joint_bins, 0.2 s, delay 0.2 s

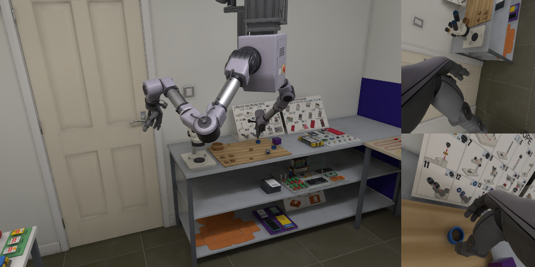R joints -26 36 64 -8 -36 102, 185 -667 850, 0 0 -100, 21 -98 0, 54, tips 15 12 124, 24 81 125, 5 81 125, -11 40 66, -27 38 59. L joints 8 49 127 68 -90 -59, 450 359 1212, 34 25 -90, -12 97 23, 96, tips 15 12 123, 26 -106 124, 5 -106 125, -16 -106 122, -40 -102 103. Torso joints 762. Base. Camera -341 1468 1639, 41 -85 -33, -91 -42 -5

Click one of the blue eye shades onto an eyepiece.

141 122 105 118 141 129 143 128 128 128 128 128 128 128 128 128 128 128 128 128 128 128 128 128 128 128 128 128 254 128 128 128 128 128 128 128 128 128 128 128 128 128 128 128 128 128 128 128
